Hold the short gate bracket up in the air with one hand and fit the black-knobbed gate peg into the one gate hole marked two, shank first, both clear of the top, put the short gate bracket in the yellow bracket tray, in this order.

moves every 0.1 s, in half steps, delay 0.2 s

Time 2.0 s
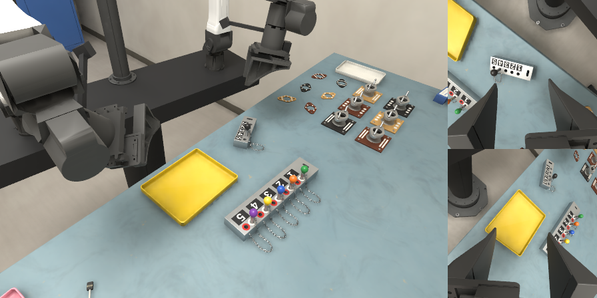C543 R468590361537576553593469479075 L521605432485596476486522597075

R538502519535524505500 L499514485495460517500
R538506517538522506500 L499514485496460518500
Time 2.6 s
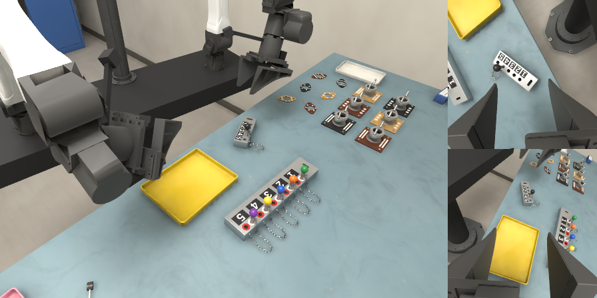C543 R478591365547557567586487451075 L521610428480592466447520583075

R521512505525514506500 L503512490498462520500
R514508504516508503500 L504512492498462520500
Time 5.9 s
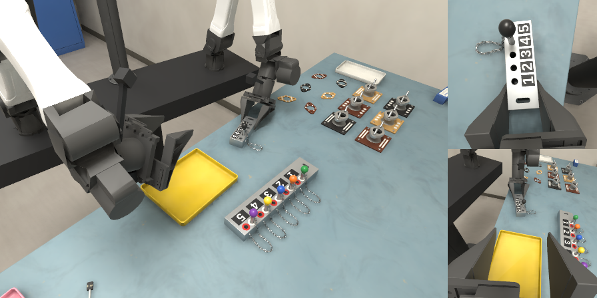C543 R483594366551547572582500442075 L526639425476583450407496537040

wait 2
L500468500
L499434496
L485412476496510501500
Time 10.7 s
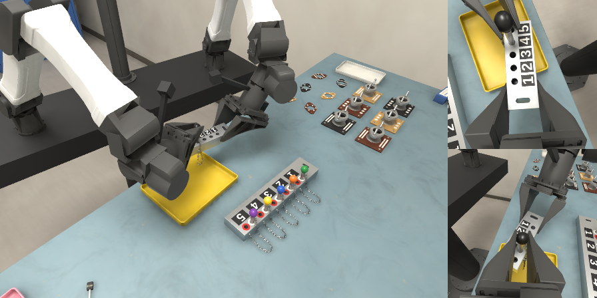C543 R493605383546547576584505446016 L503618388456586473441496581040

R508478506
R517484511
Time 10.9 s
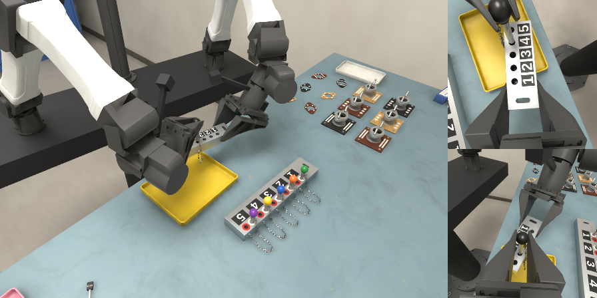C543 R493602383546547576584505446016 L503618388456586473441496581040

R527488518
R533494522
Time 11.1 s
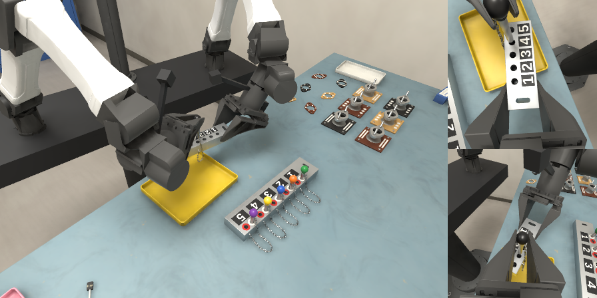C543 R494601384546547576584505446016 L503618388456586473441496581040

R529500517
R524506513
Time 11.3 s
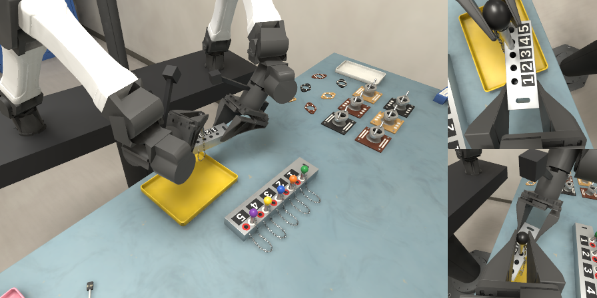C543 R497600386546547576584505446016 L503618388456586473441496581040

R513512508
R506514504
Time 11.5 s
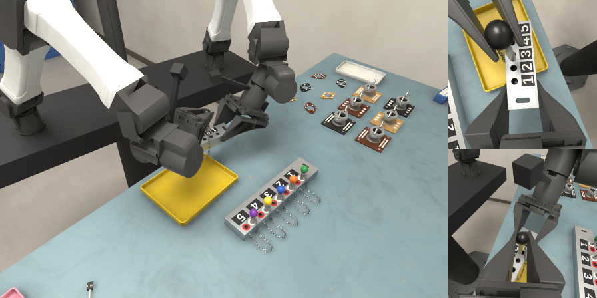C543 R499600387546547576584505446016 L503618388456586473441496581040

R503510501
hold
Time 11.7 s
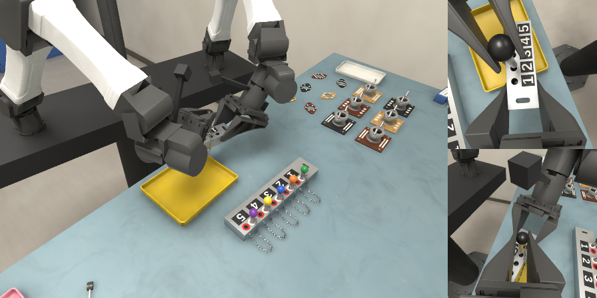C543 R500602387546546576584505446016 L503618388456586473441496581040

hold
hold
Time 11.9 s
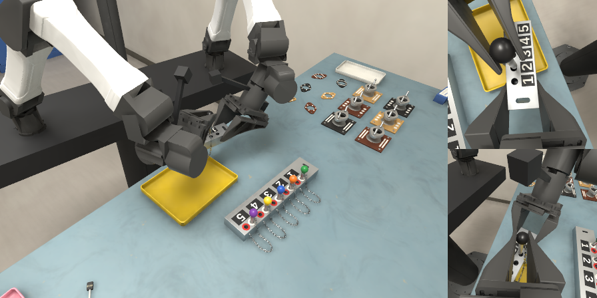C543 R500602387546546576584505446016 L503618388456586473441496581040

R502506499
R504510499
R503508497
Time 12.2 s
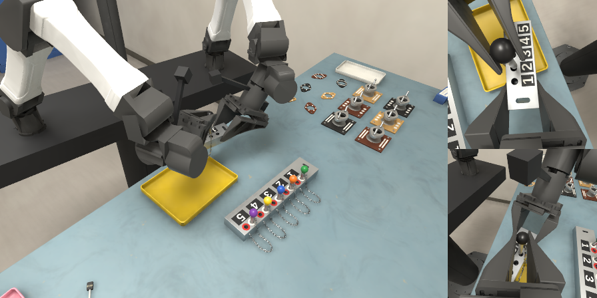C543 R500602387546546576584505446016 L503618388456586473441496581040

hold
R502500499
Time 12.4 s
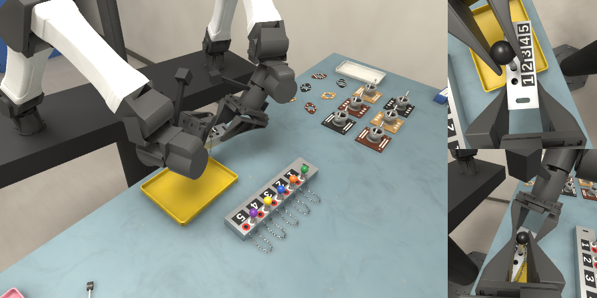C543 R500603387546546576584505446016 L503618388456586473441496581040

hold
hold
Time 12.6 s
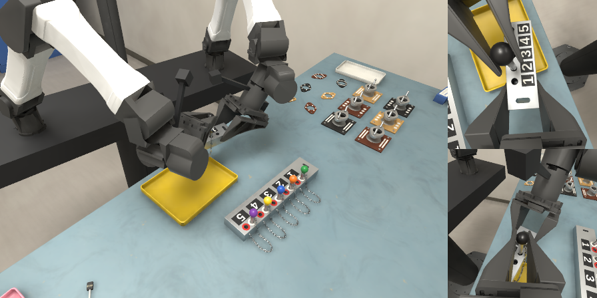C543 R501603387546546576584505446016 L503618388456586473441496581040

R500504500
R502508499
R502512499
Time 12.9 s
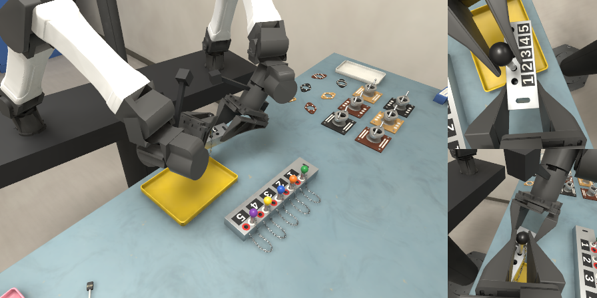C543 R501603387546546576584505446016 L503618388456586473441496581040

R502514499
R501518502
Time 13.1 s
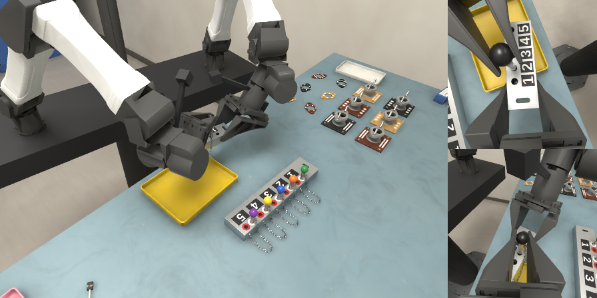C543 R501604387546546576584505446016 L503618388456586473441496581040

R501520502
R500518500
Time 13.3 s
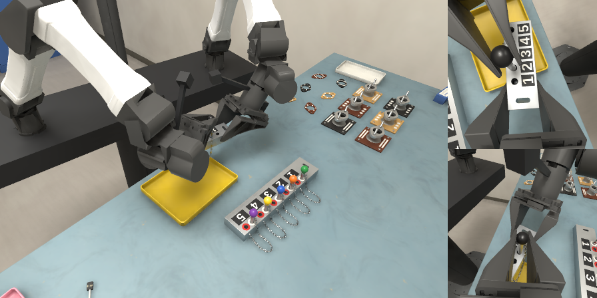C543 R501605387546546576584505446016 L503618388457586473441496581040

hold
hold
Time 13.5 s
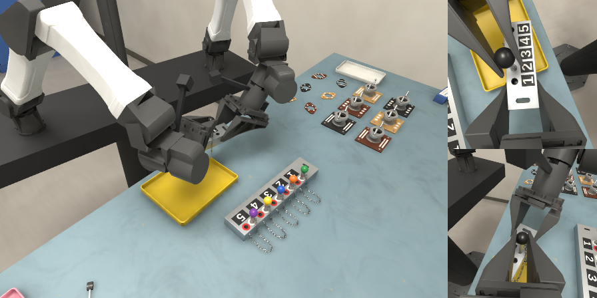C543 R501607387546546576584505446016 L503618388457586473441496581040

hold
R502514499
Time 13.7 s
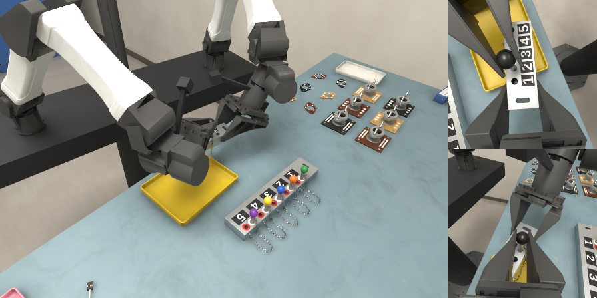C543 R501607387546546576584505446016 L503618388457586473441496581040

R503524501
R503528501
R502524499
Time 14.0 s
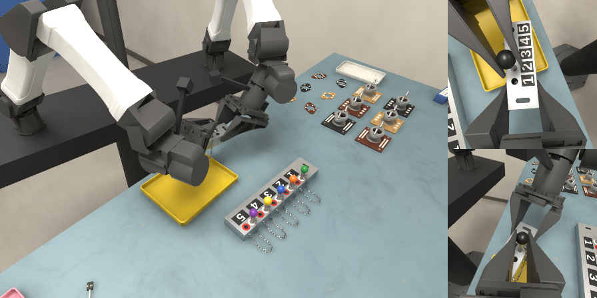C543 R501608387546546576584505446016 L503618388457586473441496581040

R500520500
hold
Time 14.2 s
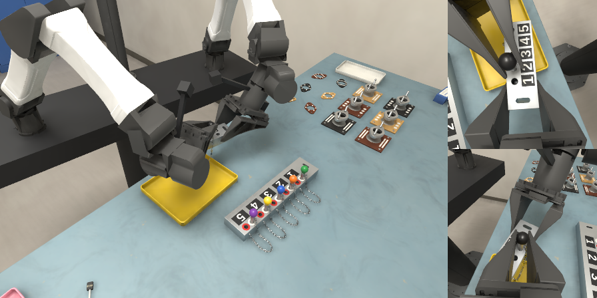C543 R501610388546546576584504446016 L503618388457586473441496581040

hold
R499514498498502505500
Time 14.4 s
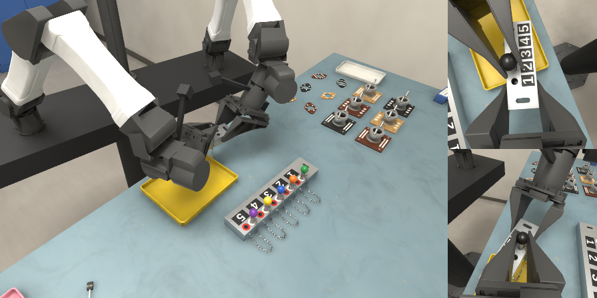C543 R501611388547545576584504446016 L503619388458587473441496581040

hold
hold
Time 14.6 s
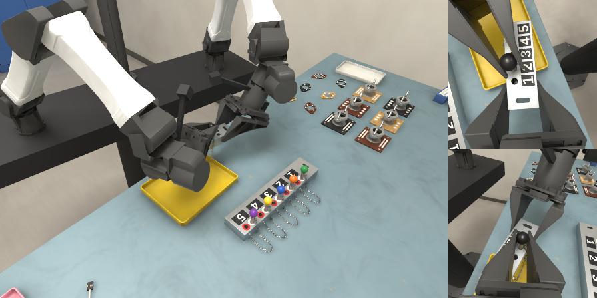C543 R501611388547544577584504446016 L503619388458587473441496581040

hold
R499512498498502505521
R499510498
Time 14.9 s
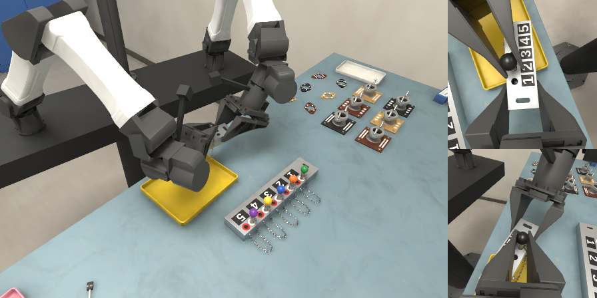C543 R501611388547544577584504446016 L503619388458587473441496581040

R499510498
hold
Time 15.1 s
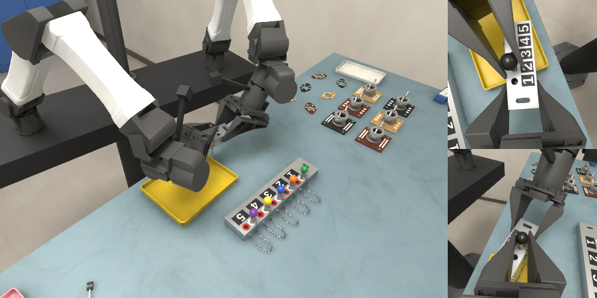C543 R501611388547544577584505446037 L503619388458587473441496581040

R499508498497500503500
hold
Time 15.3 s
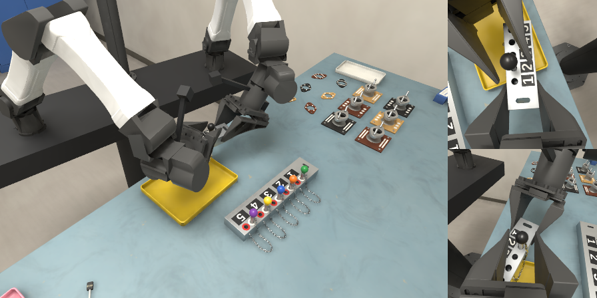C543 R501611388547545576584505446037 L503619388457586473441496581040

hold
hold
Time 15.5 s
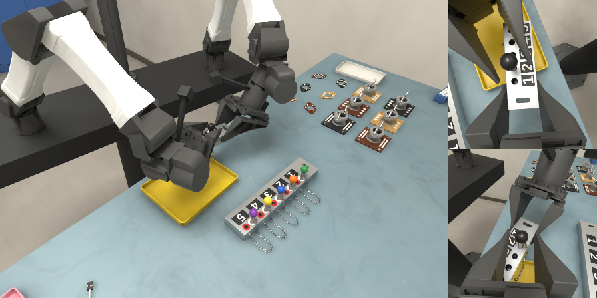C543 R501611388546545576584505446037 L503619388457586473441496581040

R490490482
R479474465
R465462449498502501500
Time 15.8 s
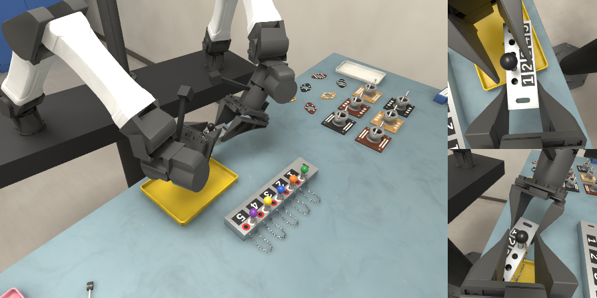C543 R501610387547545576584505446037 L503619388457586473441496581040

R455454437498506501538 L487482486491504510500
R446456430498510501500 L481484469491508510500
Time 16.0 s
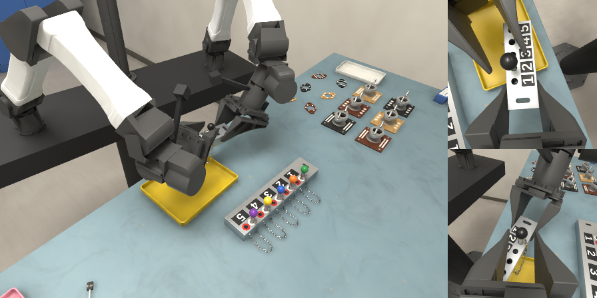C543 R498607382547545576584505445037 L503619388457586473441496581040

R443460427498514501500 L474486450491510510500
R443466429498514501500 L465488430491514510500
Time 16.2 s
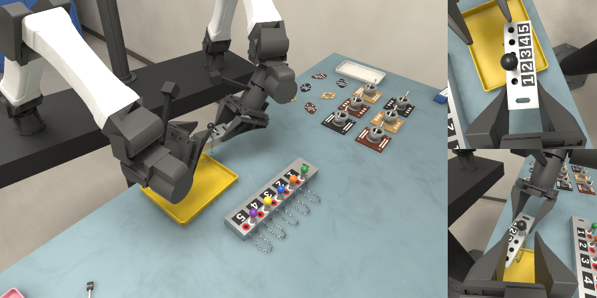C543 R493603376549546574582505443059 L502618387456586473442496582040

R445470432500514500500 L460492421491518510500
R454476446500510500500 L462504420493516509500
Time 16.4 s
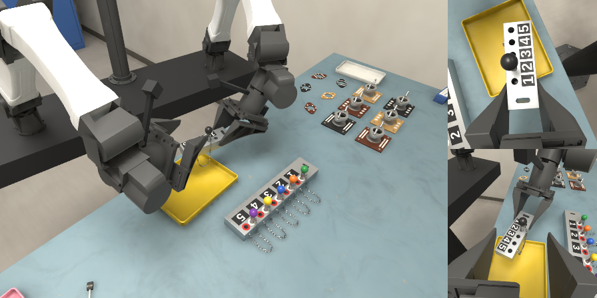C543 R488599369552546572579505439075 L500619381455585474446497584040

R465482459500508500500 L465514430494512508500
R479490477 L471520447
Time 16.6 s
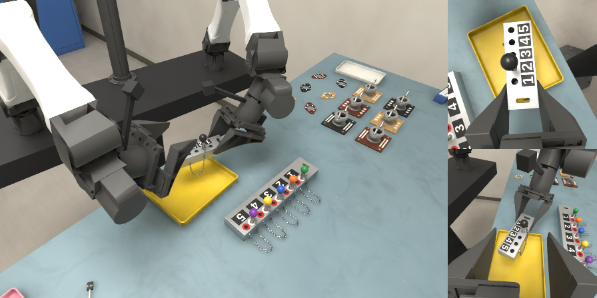C543 R483597363555546570577505436075 L497620374453585475450497587040

L476518462494504508500
L481506477
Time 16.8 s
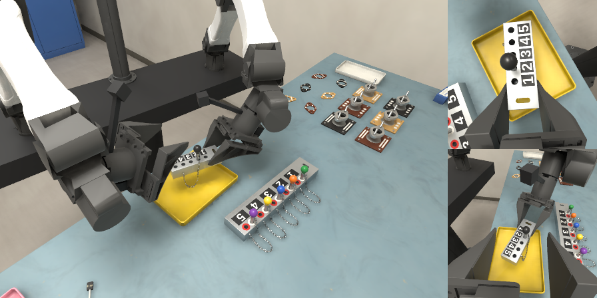C543 R481596361556546569575506435075 L495623369453585476452497588040

R500498500
hold
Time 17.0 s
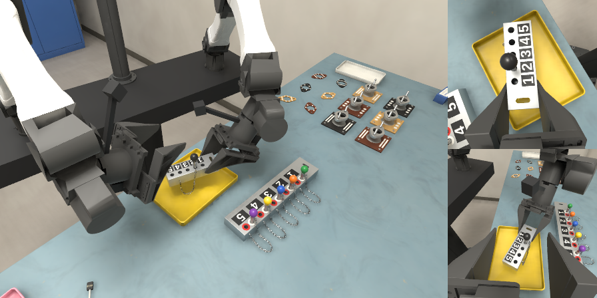C543 R480596361556546569575506434075 L494626367452585477452497588040

L491486493
hold
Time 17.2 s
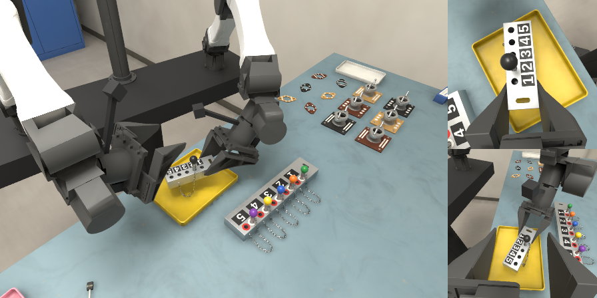C543 R480596361556546569575506434075 L494626367452585477452497588040

hold
L490498491
